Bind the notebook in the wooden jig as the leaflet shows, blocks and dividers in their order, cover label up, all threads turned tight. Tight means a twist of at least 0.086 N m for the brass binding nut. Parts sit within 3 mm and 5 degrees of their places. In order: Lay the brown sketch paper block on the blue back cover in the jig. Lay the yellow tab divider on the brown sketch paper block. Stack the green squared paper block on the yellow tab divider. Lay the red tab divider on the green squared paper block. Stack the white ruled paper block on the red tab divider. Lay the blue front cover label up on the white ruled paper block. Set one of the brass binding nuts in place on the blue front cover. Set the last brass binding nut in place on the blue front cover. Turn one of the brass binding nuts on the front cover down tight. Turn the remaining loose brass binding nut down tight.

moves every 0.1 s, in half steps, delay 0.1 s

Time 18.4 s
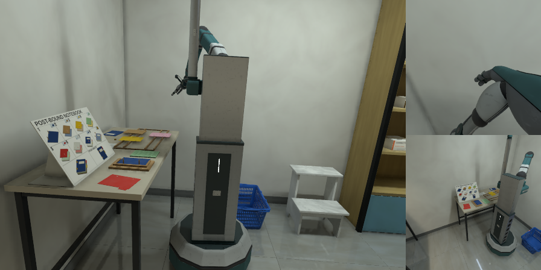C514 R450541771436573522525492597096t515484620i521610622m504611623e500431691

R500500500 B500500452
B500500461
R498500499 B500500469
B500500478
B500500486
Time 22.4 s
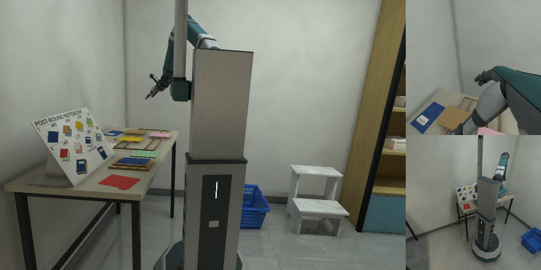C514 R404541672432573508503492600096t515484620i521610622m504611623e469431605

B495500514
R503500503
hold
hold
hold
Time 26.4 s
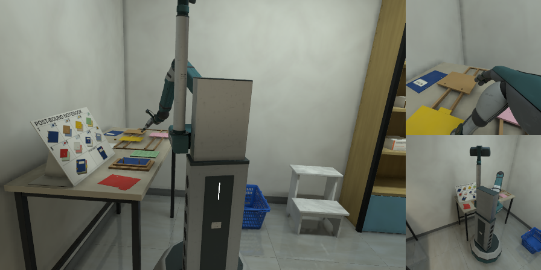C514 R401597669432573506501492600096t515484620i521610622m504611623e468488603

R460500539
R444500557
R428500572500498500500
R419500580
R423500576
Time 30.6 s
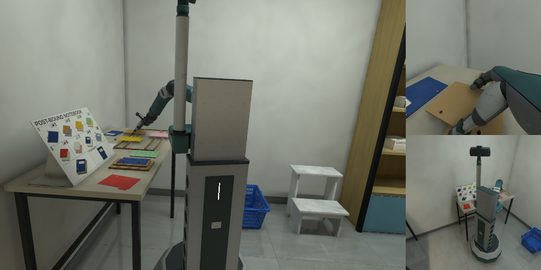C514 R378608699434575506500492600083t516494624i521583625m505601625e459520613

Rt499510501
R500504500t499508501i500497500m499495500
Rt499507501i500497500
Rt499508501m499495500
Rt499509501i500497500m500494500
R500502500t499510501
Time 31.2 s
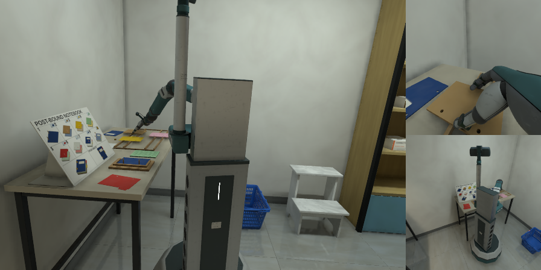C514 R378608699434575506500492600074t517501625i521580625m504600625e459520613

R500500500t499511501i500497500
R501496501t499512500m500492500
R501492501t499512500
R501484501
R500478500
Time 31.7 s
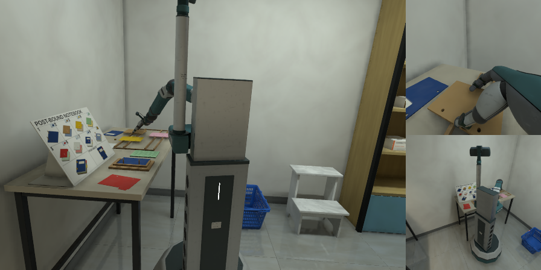C514 R378607699434575506500493600071t516503625i521577625m504602625e459518613

R500474500t499510501
R500476500
R500478500
R500484500m500491501
R500490500t500509500
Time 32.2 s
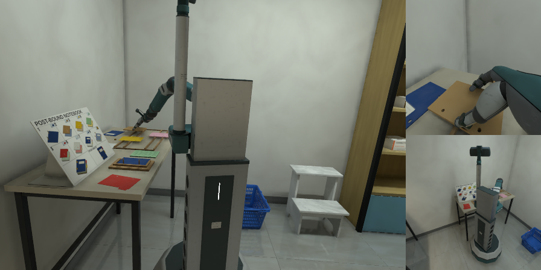C514 R378602699434575506500493600071t516503626i521576625m504602625e460514612

hold
hold
hold
hold
B500500504
B500500518
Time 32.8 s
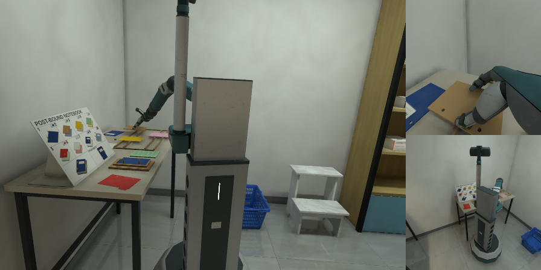C514 R377601699434575505500493600071t516503625i521576625m504602625e460514612

R499498499 B500500537
R497498497 B500500553
B500500562
R500500500 B500500562
B500500555
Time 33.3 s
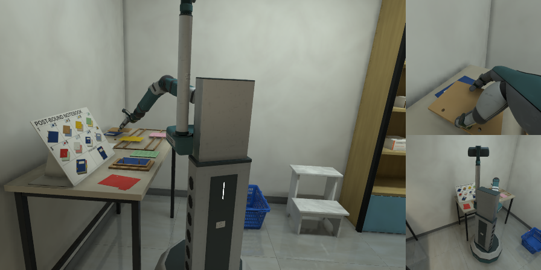C514 R350601671434575493482493598071t516503625i521576625m504602625e447514601

B500500541
R503498501 B500500522
R504498503 B494500506
B482500498
R502498499 B466500498
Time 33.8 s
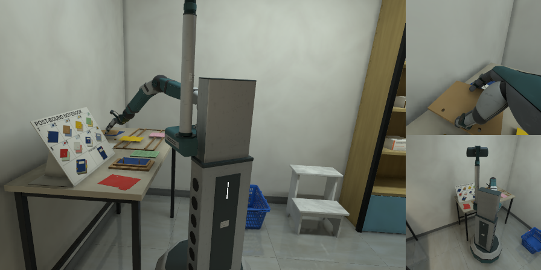C514 R341601657435575488475493596071t516503625i521576625m504602625e443514593

B453500500
B444500501
B442500500
B445500500
B454500500
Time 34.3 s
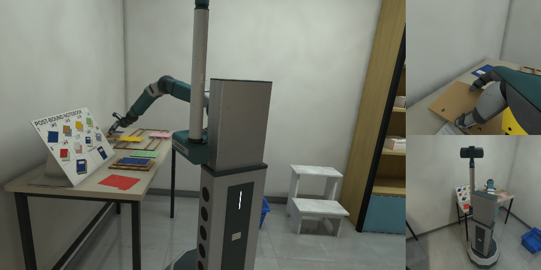C514 R354600632435575489475492596071t516503625i521576625m504602625e456514569

B467500500
B483500500
B496500495
B501500483
B501500467
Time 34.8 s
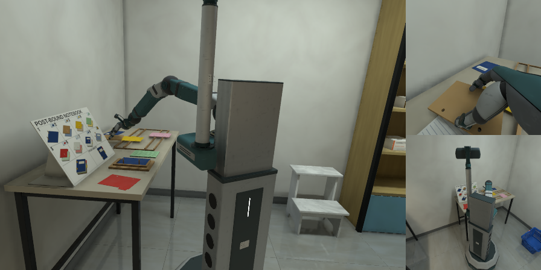C514 R360601628435575490476493597071t516503625i521576625m504602625e461514563

R503498501 B500500452
R503498501 B500500441
R502500503 B500500432
B500500426
R503498500 B500500423
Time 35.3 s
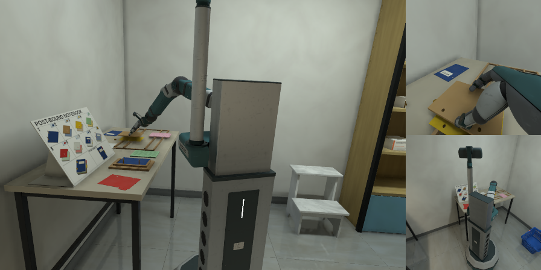C514 R392601662434575504498492600071t516503625i521576625m504602625e476514577

B500500424
B500500427
B500500434
B500500444
B500500456
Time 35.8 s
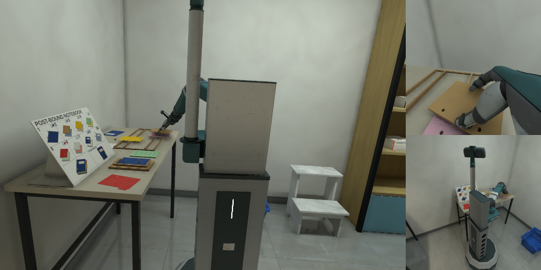C514 R436601692437575520523493597071t516503625i521576625m504602625e497514589

R498498499 B500500470
B500500485
R497500498
R498500499
hold
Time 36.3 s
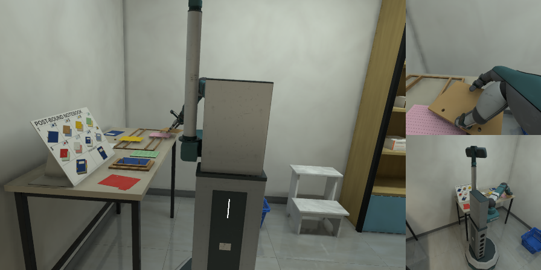C514 R447601696438575524528493596071t516503625i521576625m504602625e502514590

hold
hold
B496500500
B487500500
B474500499
B462500500
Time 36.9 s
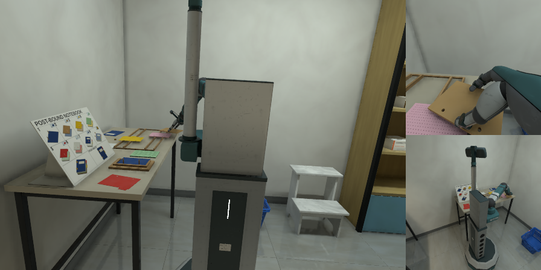C514 R447601694438575524528493596071t516503625i521576625m504602625e502514585

B452500500
B444500500
B437500499
B433500500
B431500500
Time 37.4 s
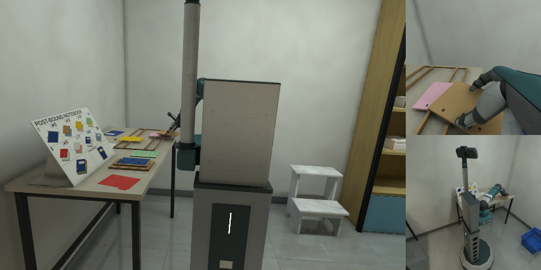C514 R446601666438575524528493596071t516503625i521576625m504602625e500514556

B433500500
R500500500 B437500499
B443500499
B450500499
B460500500
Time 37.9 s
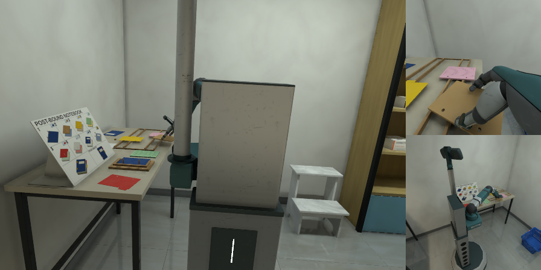C514 R444601633438575524528493596071t516503625i521576625m504602625e499514525

B472500500
B485500500
hold
hold
hold
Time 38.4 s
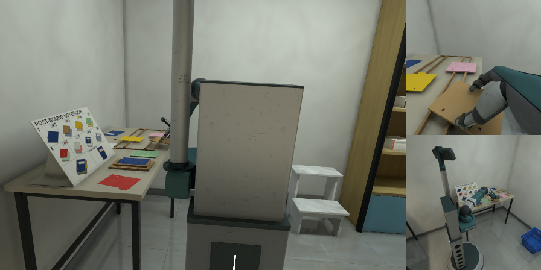C514 R444601623438575524528492596071t516503625i521576625m504602625e498514517

hold
hold
hold
R494498487500498500500
R484498472500496500500
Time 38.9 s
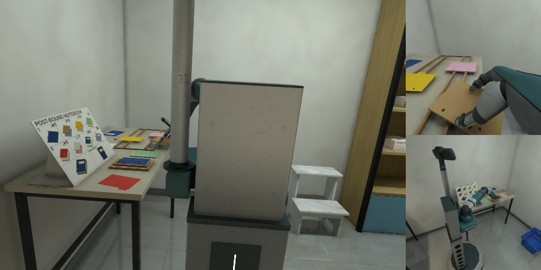C514 R443601623438575524528493596071t516503625i521576625m504602625e498513517

R470496449500494500500
R461496430500490500500
R451492407500488500500
R447492391500486500500
R447492384500484500500
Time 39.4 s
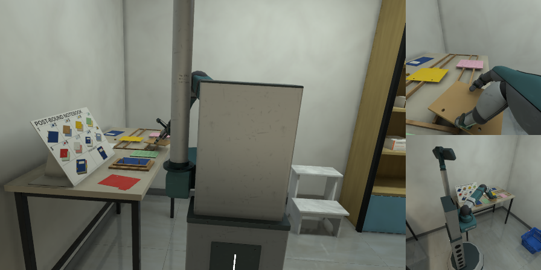C514 R434599606436575519520492598071t516503625i521576625m504602625e493502510

R449494380498484499500
R452494378498484499500
R456492375498484499500
R462492374500482500500
R467492373500482500500
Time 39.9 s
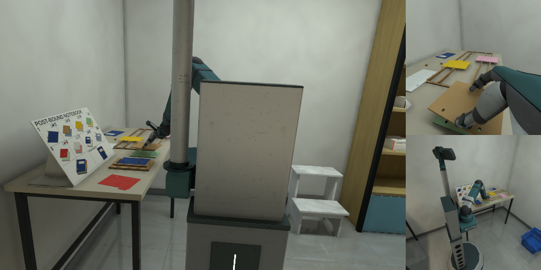C514 R423598575435575510506492600071t516503625i521576625m504602625e488490499

R474494384498484499500
R478494400497486501500
R485496428499490502500
R490498452500494500500
R494500475498496499500
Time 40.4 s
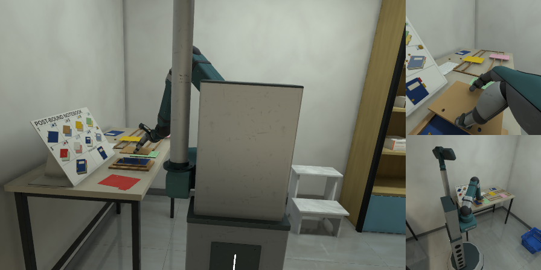C514 R419596551434575503495492600071t516503625i521576625m504602625e485483491

R496498491
R498498496
hold
hold
hold
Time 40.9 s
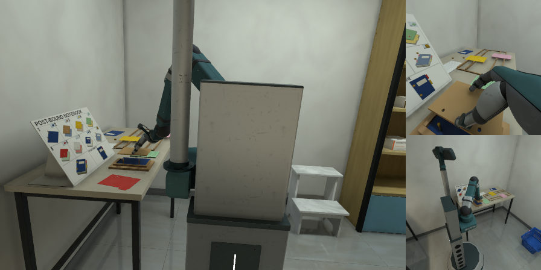C514 R418596549434575501494493600071t516503625i521576625m504602625e485483490

hold
R498500499
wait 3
R501502494499500502500
R500506488498500503500
R499508486496502502500
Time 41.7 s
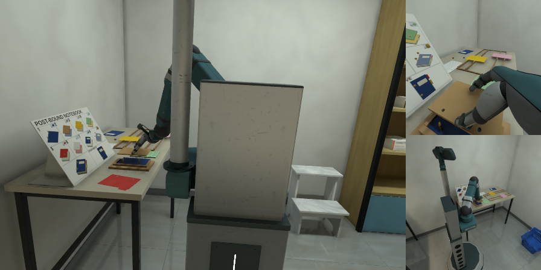C514 R418596548433575501494493600071t516503625i521576625m504602625e485483490

R498510485495502504500
R498510487
R500510493499500502500
R500508496
R501506498
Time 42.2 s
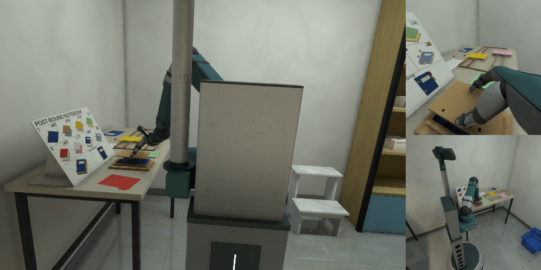C514 R418599545432573500495496600071t516503625i521576625m504602625e483484490

hold
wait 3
R500500500
R500504500
R500506500
R500506500
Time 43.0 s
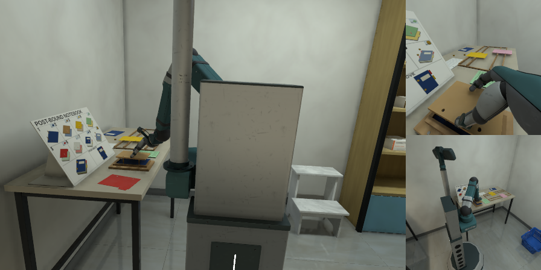C514 R418600545432573499495496600071t516503625i521576625m504602625e483485490

R500506500
R500506500
R500506500
R500506500
R502506501
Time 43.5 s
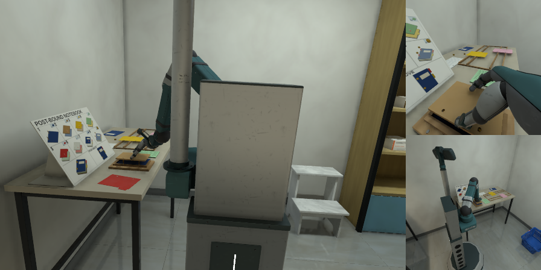C514 R418602545432573499495496600071t516503625i521576625m504602625e482486491

R502506501
R500506500
R500506500
hold
hold
R503500499503500502500
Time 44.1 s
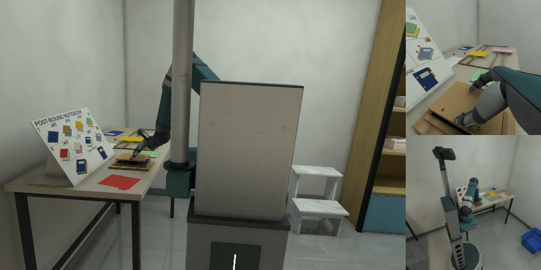C514 R417603545432573499495496600071t517503625i521576625m504602625e482487491

R503494499507500504500
R502496501
R499498502
R502500501
R507500500
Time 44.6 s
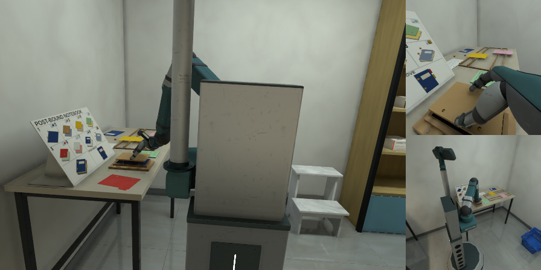C514 R417602544430572501494493600071t516503625i521576625m504602625e482487491

R504502500
R497502501
R497502501
R503502499
R503502499
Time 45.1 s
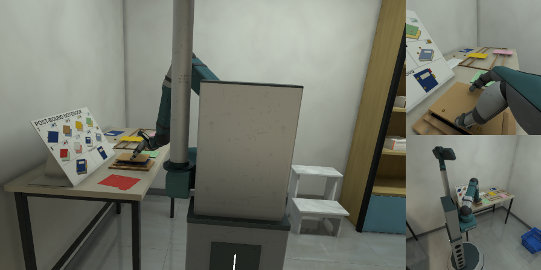C514 R418603545430572501494493600071t516503625i521576625m504602625e482488492

R497502501
R497502501
hold
R503500499
hold
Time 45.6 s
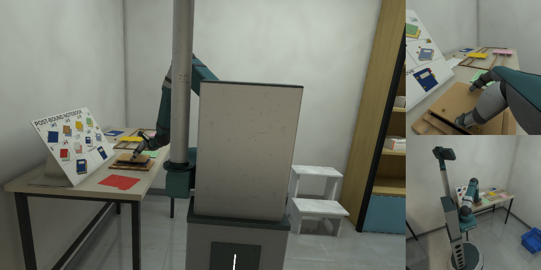C514 R418603545430572501494493600071t516503625i521576625m504602625e481488492

hold
hold
R500504500
R500510500
R500516500499500502500
R501518498
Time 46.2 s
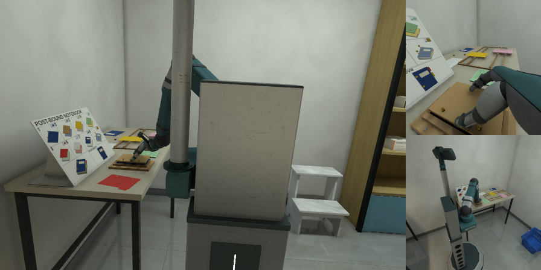C514 R418605545430572501495493600071t516503625i521576625m504602625e481490493

R501516498
R500512500499500502500
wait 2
R501502498500500500500
hold
Ri500501500
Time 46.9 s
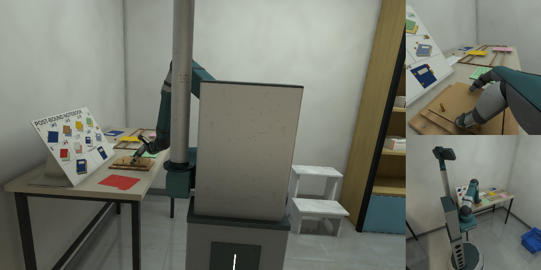C514 R418607544429571501495494600071t516504625i521577625m504603625e480492494

Rt499502500i500508501m500494500
R502502501t499491499i500517501m500499500
Rt499484498i500526499m500504500
Rt500483497i500519498m500505500
Rt500480495i500513497
Rt500478494
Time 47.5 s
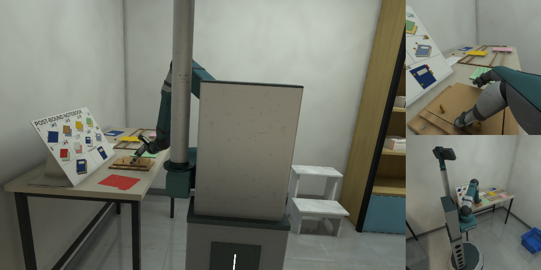C514 R418607545429571502496493600088t516502626i521603625m504607625e480492494

Rt501475492
Rt500474492
Rt499472490
Rt500470489
Rt499469487
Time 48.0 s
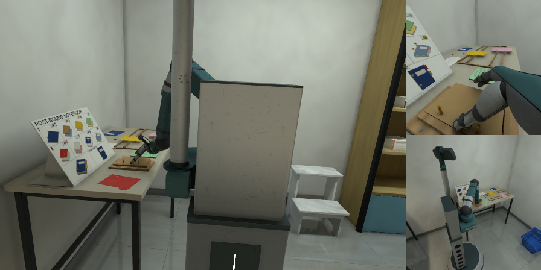C514 R418607546429571502496493600094t517498626i521606624m504607625e480492494

Rt498468486
Rt498467485
Rt497467484
Rt499506503
Rt500518509
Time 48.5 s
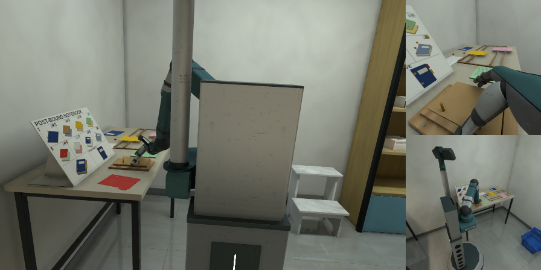C514 R418608544429571501495493600096t515468613i521606624m504607625e480492494

R498498499t500519509
R500494500t501511505m500499500
R500488500
R500482500
R497476501
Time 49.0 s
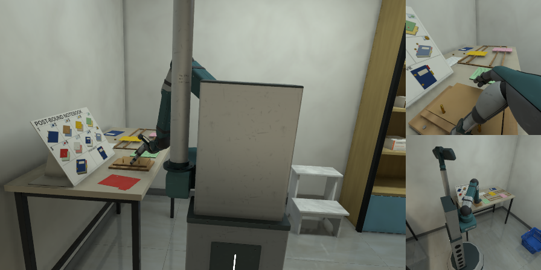C514 R418606545429571501495493600096t515486623i521606624m504607625e481490493

R494472506
R482470517
R469474532
R451482554501500498500
R436490571
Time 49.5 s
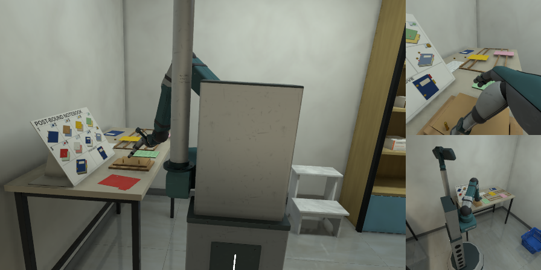C514 R411599551430571501495493600096t515487623i521606624m504607625e481489492

R427496582501500498500
R421498588501500498500
R421498592501500498500
R423498592501500498500
R433498583501500498500
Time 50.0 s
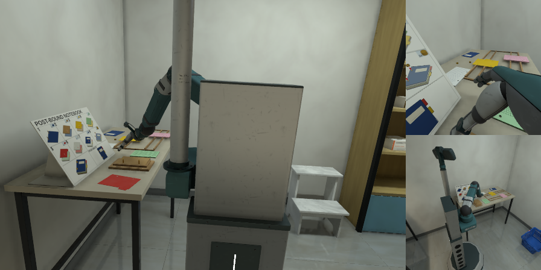C514 R391599573431573501494494600096t515487623i521606624m504607625e476504498

R442498572
R461498553503500499500
R477498535
R490498520
R498500508
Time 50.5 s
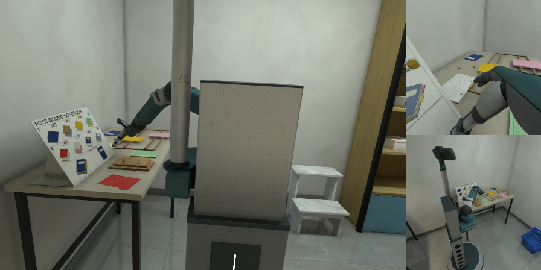C514 R381598585432573501494493600096t515487623i521606624m504607625e473518502

hold
hold
hold
B506500500
B518500500
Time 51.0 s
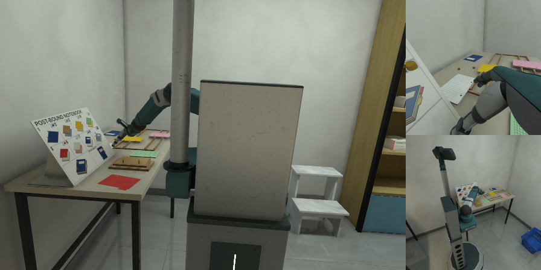C514 R381598585432573501494492600096t515487623i521606624m504607625e473518502

B531500500
B543500500
B552500500
B560500501
B565500501
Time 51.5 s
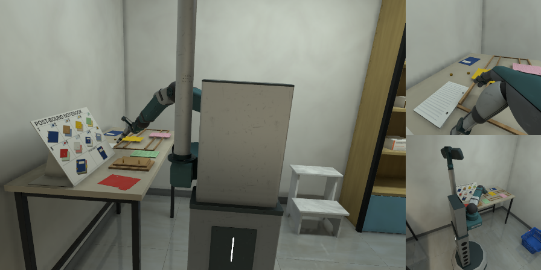C514 R382598608432573501494492600096t515487623i521606624m504607625e474518525

B567500501
B566500500
B562500500
B557500500
B548500500
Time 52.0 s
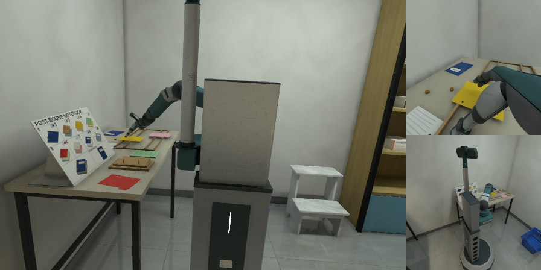C514 R383599641432573501494493600096t515487623i521606624m504607625e476518558

B538500500
B525500500
B512500501
hold
hold
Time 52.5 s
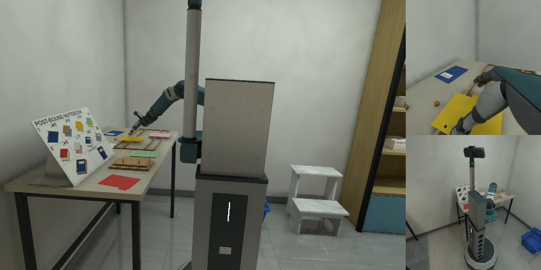C514 R384599652432573501494493600096t515487623i521606624m504607625e476518569

hold
hold
R500508500t500493496i500510494m500510494
R501518503499500497500t498489494
R501530505500498496500t499490495
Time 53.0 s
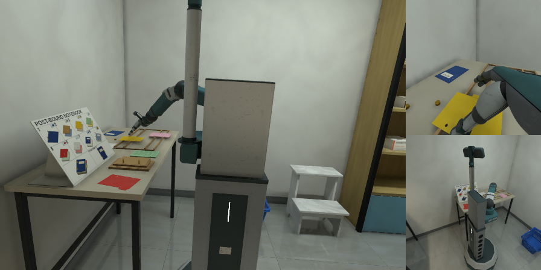C514 R384600652432574501493493600096t515482620i521613620m504614621e476520569

R502536508500498496500t500495497
R502538504t501499499
R502532504
R502522501500500500500
R502516501
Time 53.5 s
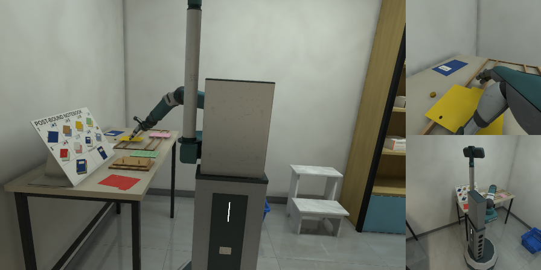C514 R384609653434575500493493599096t515477617i521616618m504617619e475527570

R500508500
hold
hold
hold
Rt500509505i500488507m500488506
Rt500512506
